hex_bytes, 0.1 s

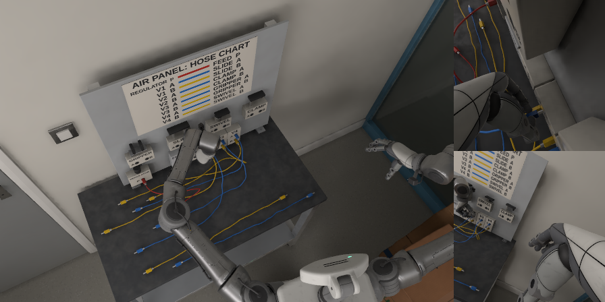R 578 1202 654, -27 96 12, -42 -23 88, 104, tips 9 -10 133, 25 112 135, 6 113 135, -11 113 131. L -32 1497 867, 41 72 55, 66 -65 36, 0, tips 18 -39 122, 19 -62 123, 7 -49 68, -11 -46 60. Base. Camera 1598, 2 87 50, 100 -2 0

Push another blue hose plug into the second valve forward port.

800800800800800800000800800800800800800800800800800800800800800800800800800FFF80D7CB7CD80F8347CE800800800800800800800800800
